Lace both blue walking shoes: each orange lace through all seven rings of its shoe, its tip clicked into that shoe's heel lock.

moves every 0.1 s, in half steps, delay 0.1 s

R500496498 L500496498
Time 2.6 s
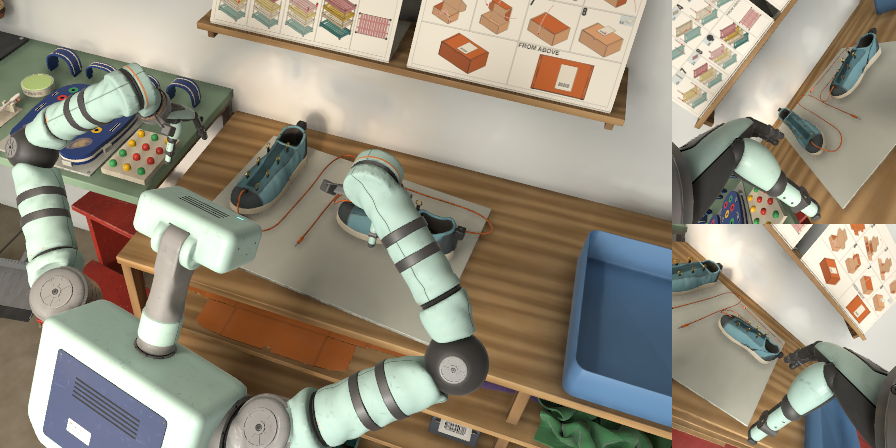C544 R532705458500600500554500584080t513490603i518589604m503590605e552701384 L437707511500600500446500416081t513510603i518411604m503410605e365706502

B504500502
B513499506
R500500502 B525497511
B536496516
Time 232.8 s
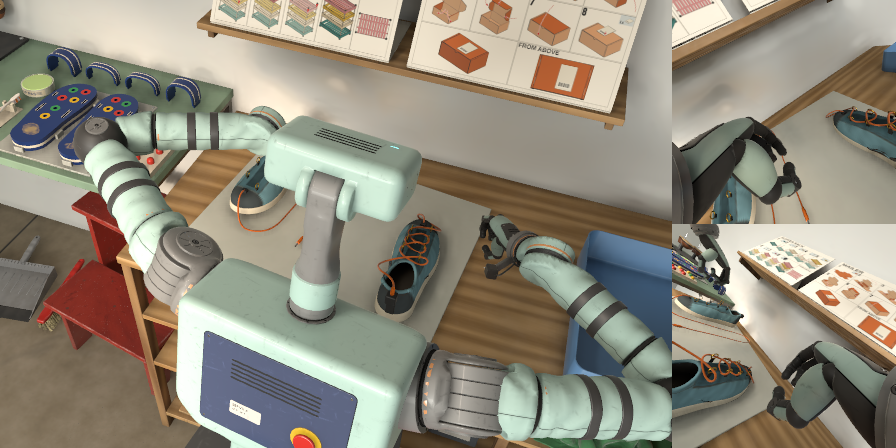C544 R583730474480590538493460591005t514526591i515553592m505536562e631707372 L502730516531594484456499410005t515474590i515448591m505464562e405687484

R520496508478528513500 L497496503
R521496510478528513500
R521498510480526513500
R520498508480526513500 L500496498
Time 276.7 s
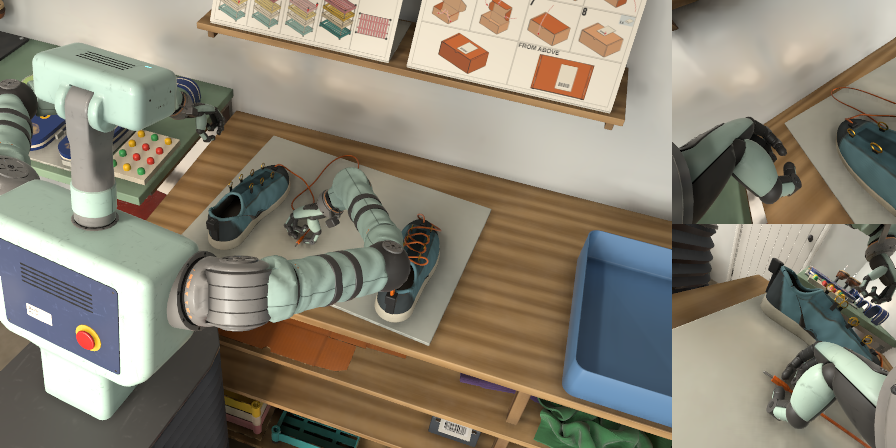C544 R494781521489597479413500549005t515526590i515552591m505536562e533724451 L441751576533593483455500411005t515473591i515448591m505463562e345704537

Ri500496500
Ri501495500
Rt500502500i501495500
Rt500502500i500499500
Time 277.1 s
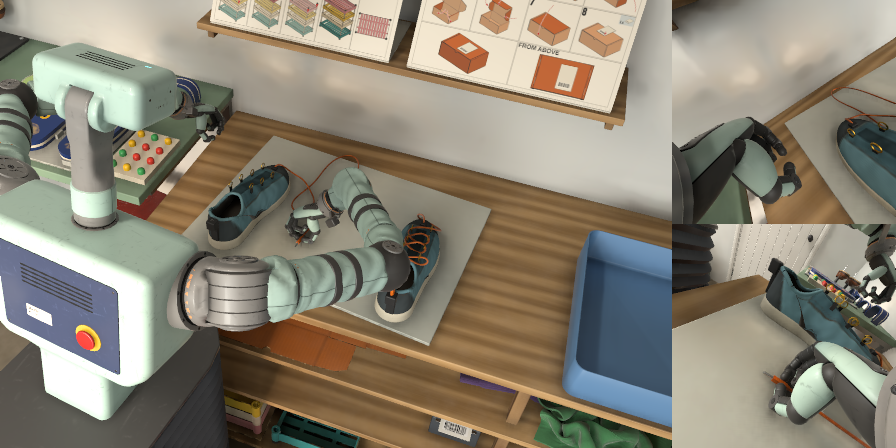C544 R494781521489597479413500549000t515531590i515548592m505536562e533724451 L441751576533593483455500411005t515473591i515448591m505463562e345704537

Rt500501498i500498498
Rt500502498i500497498m500500498
Rt501503498i501495498
Rm500500498
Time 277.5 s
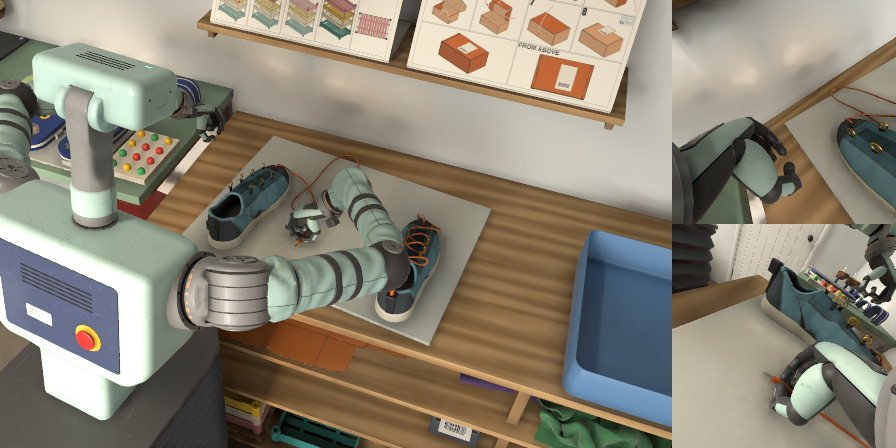C544 R494781521489597479413500549000t515531590i516547591m505536561e533724451 L441751576533593483455500411005t515473591i515448591m505463562e345704537

Rt501504499m500500498
Ri501495498
Rt501506498m500500498
R500494498t501507497i501494497
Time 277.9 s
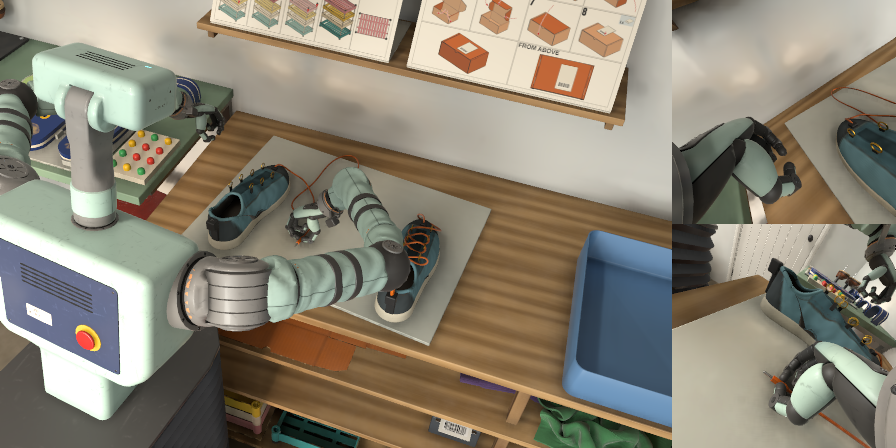C544 R494781521489597479413500549000t515531590i516546591m505536559e533724451 L440751576533593483455500411005t515473591i515448591m505463562e345704537

R500478498i501493496m500500498e501484506
R498458498t500508496i501492496m500500498
R497446503502506498500i501493496m500500497
R496440511501514496500
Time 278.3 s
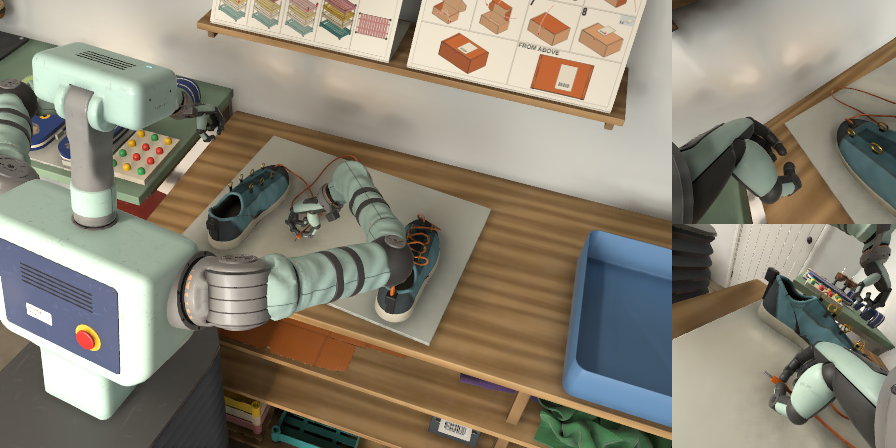C544 R494775521489597479413501549000t515531590i516546592m505536557e534721451 L441751576533593483455500411005t515473591i515448591m505463562e345704537

R494448520501522494500t501507496m500500498
R492462526502530491500m500501498
R490476529504534489500
R491484531504536489500
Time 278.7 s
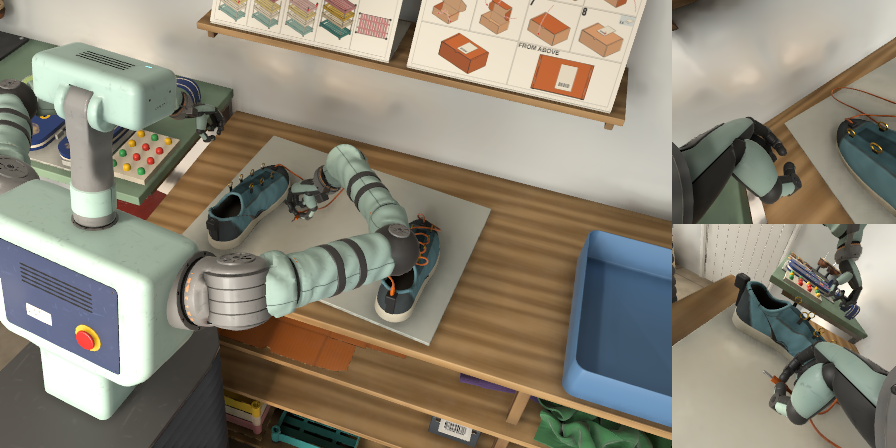C544 R492766527491598482424505565000t515532590i516546592m505537554e536714451 L441751576533593483455500411005t515473591i515448591m505463562e345704537

R491486531504536489500m500501499
R488486529504534489500
R490488529504534489500
R490488529504534489500
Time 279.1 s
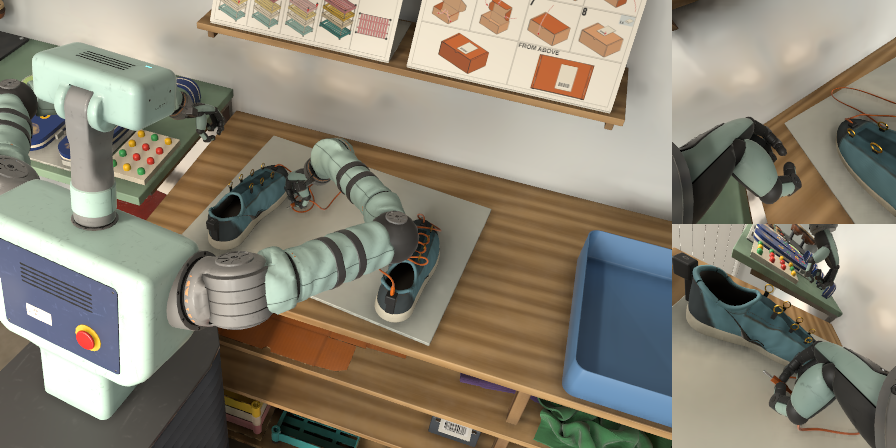C544 R490764534495599486445509583000t515532590i516546592m505538553e535709454 L441751576533593483455500411005t515473591i515448591m505463562e345704537

R491486531504534489500
R489486531504534489500e479474533
R490486529504534489500t501508496i501492495
R490486529504536489500
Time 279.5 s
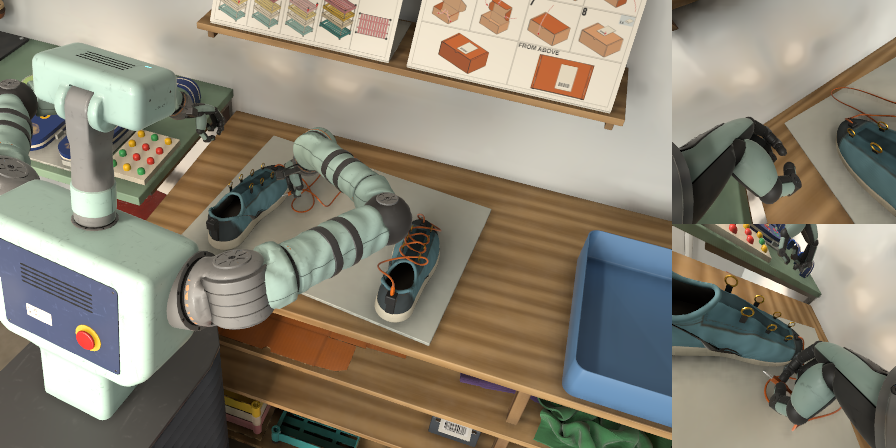C544 R488762541500599489469511594000t515532590i516546592m505538553e532703460 L440751576533593483455500411005t515473591i515448591m505463562e345704537

R489486531504536489500t501507496i502493496
R489488531504534489500t501508496i502492496
R491486531504534489500t501510495i502491495
R490486529504534489500t501509496 L502500498498500500500
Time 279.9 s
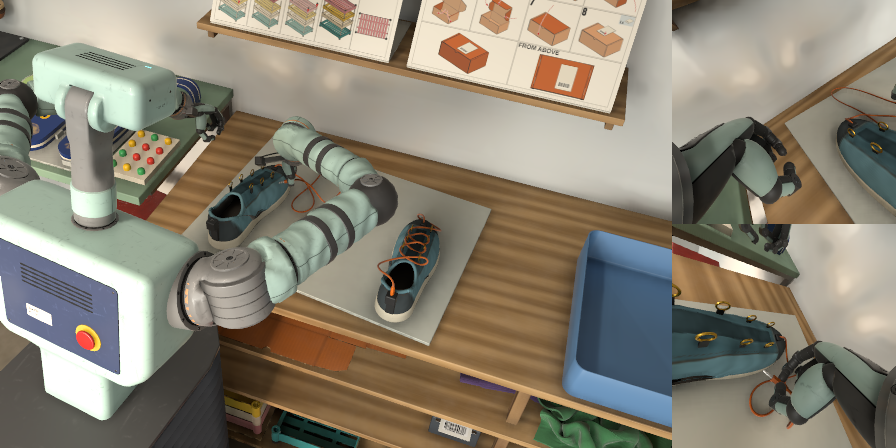C544 R486759549505599490496510599000t515532590i518546592m505538553e526699467 L440751576533593483455500411005t515473591i515448591m505463562e345704537

R490486529504534489500t501507496i499493495 L514506499489500505500
R489488531504534489500 L527510500478502511500
R485494532504534489500 L535514502472502514500
R482498531504534489500t502509495i499492495 L537516502468500513500
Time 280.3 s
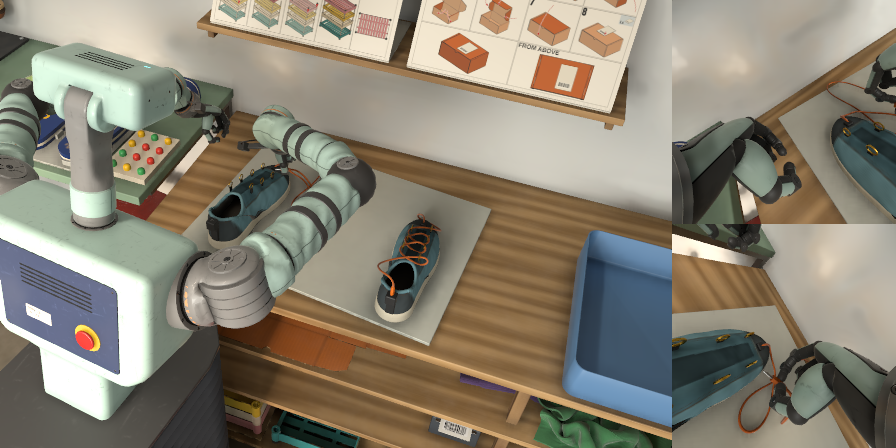C544 R484757556511599490522508597000t515531591i518546592m505538553e516696475 L444753577528592472455487412005t515473591i515448591m505463562e350704538

R479502525504528491500t502511494i499490494 L537516502468500513500
R476504520503520493500t502512493i499489493 L537516500471502515500
R477508515501514496500t502509495i497493495 L541520493476502512500
R478512511501510496500t502508496i498493496 L542524488481502508500
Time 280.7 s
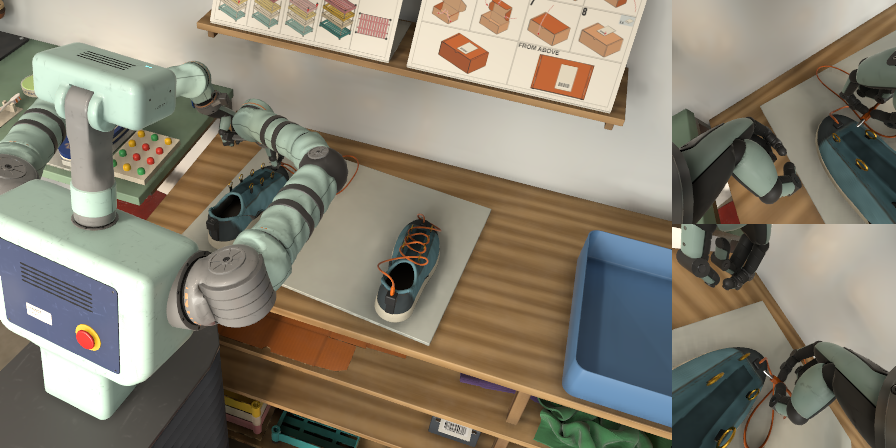C544 R479759562514598488541505591000t515532591i517546592m505538553e504697483 L452758577518585450457461419005t515473591i515448591m505463562e368706540

R481512508502508498500 L534520488491500506500
R485508505502506498500 L520512489
R490504500 L508504492500500500500
hold
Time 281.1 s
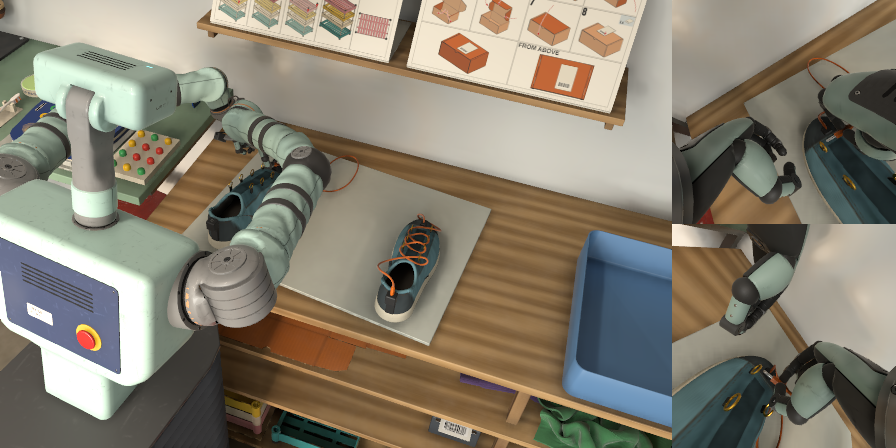C544 R476762565516598488546504588000t515531591i515546592m505538553e496700486 L459762575515582445458455422005t515473591i515448591m505463562e380708539

R500498498 L501498496
hold
hold
hold
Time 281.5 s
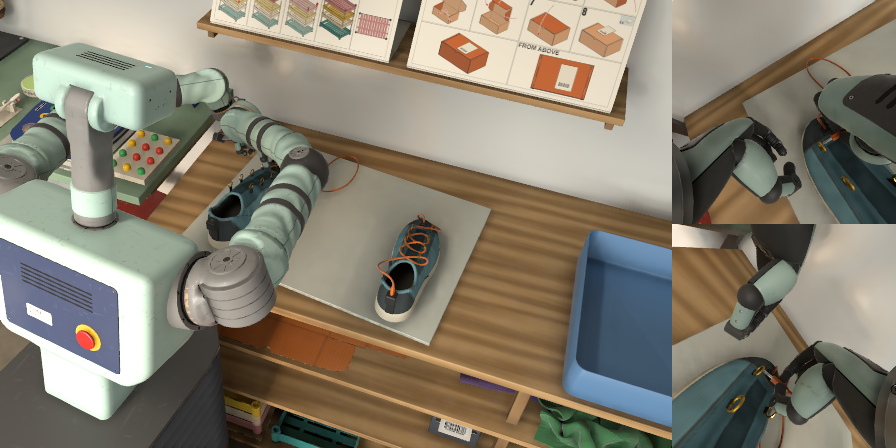C544 R476762565516598488546503589000t515531591i515546592m505538553e495700486 L459763574515582444458454422005t515473591i515448591m505463562e380709538

hold
hold
R501496496
hold
R501496496
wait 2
R497500497501494504500t502509494 L505496493502500502500
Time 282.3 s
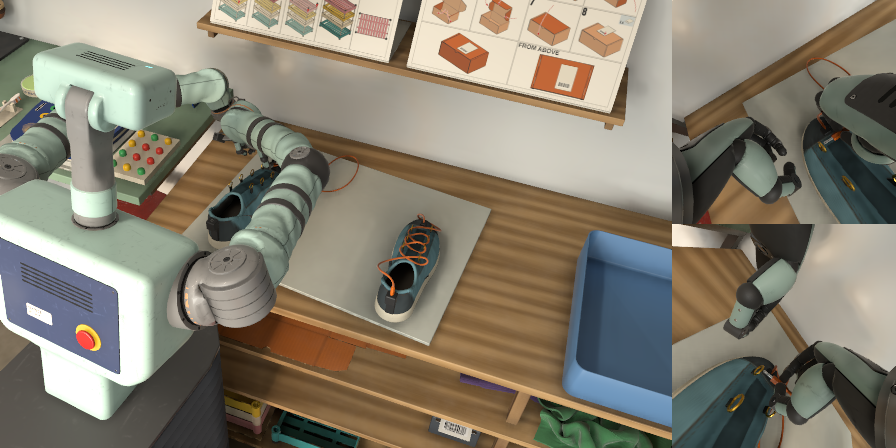C544 R476762565516598488546503589000t515531591i516546592m505538553e496700486 L459763574515582444458455422005t515473591i515448591m505463562e380709538

R495504497500490510500t503510494i502492495 L512498489503500503500
R496506499506492519500 L515498486501500504500
R494508499512496526500t502510494 L516498488501500504500
R492506500512500526500i500491494 L514498489503500503500
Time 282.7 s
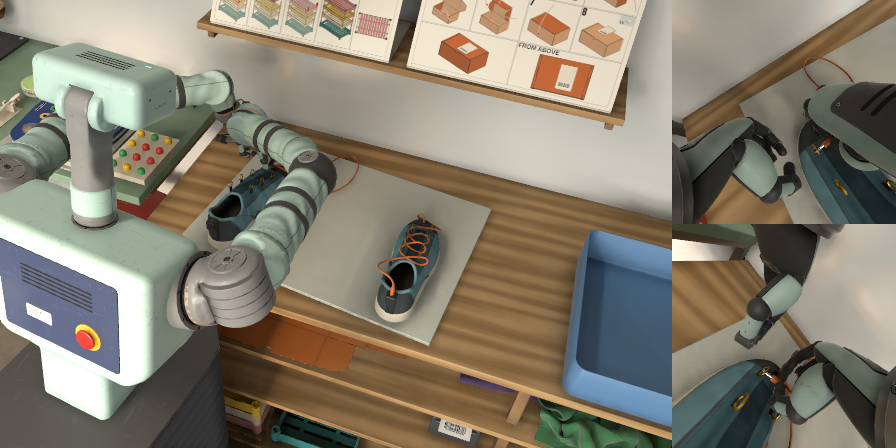C544 R474764565506599492541505591000t516531591i518546592m505538553e499701485 L461763573513583445459454421005t515473591i515448591m505463562e382708538

R494502499511500520500e519508492 L512498489503500503500
R496500499507500511500 L506496492
L501496494
R499498496500500502500 L499498496
